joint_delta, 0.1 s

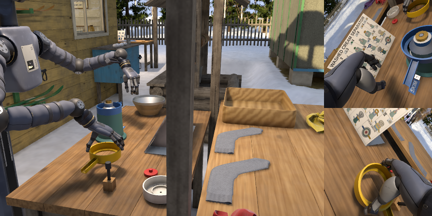R joints 31 55 -61 118 25 -59 51, 461 -200 94, -1 -1 -100, 97 26 -1, 96, tips 16 -23 117, 21 115 118, 4 116 120, -13 115 117, -28 108 100. L joints 36 52 -28 99 78 -73 -27, 539 277 228, 0 -1 -100, -61 79 -1, 40, tips 15 -20 124, 23 -74 125, 6 -74 125, -10 -40 66, -21 -39 59. Torso joints 740. Base. Camera 669 -1314 614, 3 96 -29, 100 -3 -1

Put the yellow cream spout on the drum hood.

R505504503510507491500500t498517505i499488504m501488503r501497501l500500500 L505503502505503494505499t500500500i500500500m500500500r500500500l500500500 T489 B500500500
